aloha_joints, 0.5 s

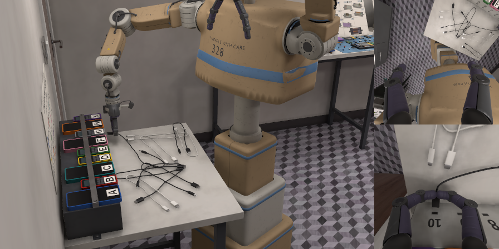R joints 81 59 -123 93 -49 -8 58, 326 -443 30, 3 -1 -100, 43 90 0, 0, tips 0 -8 130, 0 7 131. L joints 170 6 -118 94 -73 77 -101, 255 124 559, 0 0 -100, 0 -100 0, 126, tips 0 75 146, 0 -74 147. Torso joints 617. Base. Camera 1178 978 870, -60 -67 -44, -74 67 -2
[2.963, 0.113, -2.051, 1.649, -1.279, 1.347, -1.762, 1.00, 0.000, 0.075, 0.146, 0.000, -0.074, 0.147, 1.411, 1.031, -2.139, 1.624, -0.848, -0.145, 1.020, 0.00, 0.000, -0.008, 0.130, 0.000, 0.007, 0.131, 0.617, 0.000, 0.000, 0.000]

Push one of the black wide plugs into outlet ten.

[2.963, 0.114, -2.051, 1.649, -1.279, 1.347, -1.761, 1.00, 0.000, 0.075, 0.146, 0.000, -0.074, 0.147, 1.409, 1.016, -2.135, 1.571, -0.846, -0.113, 0.995, 0.00, 0.000, 0.008, 0.118, 0.000, -0.018, 0.111, 0.617, 0.000, 0.000, 0.000]
